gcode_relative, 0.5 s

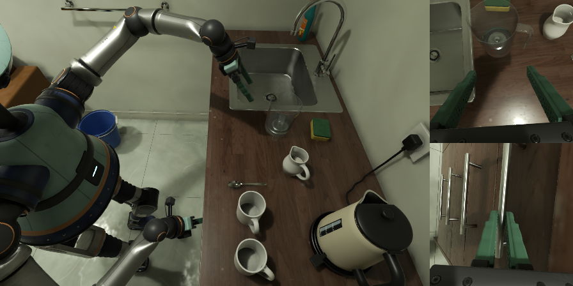R 481 -71 34, 59 37 -72, 77 0 63, 12. L 624 278 362, 56 -2 -83, -2 -100 1, 80. Camera 518 -319 878, -1 58 -81, 100 3 1

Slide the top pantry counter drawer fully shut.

T1 G91 G1 X0.4 Y0.0 Z-0.6 A0.0 B0.0 C0.0 S29.6
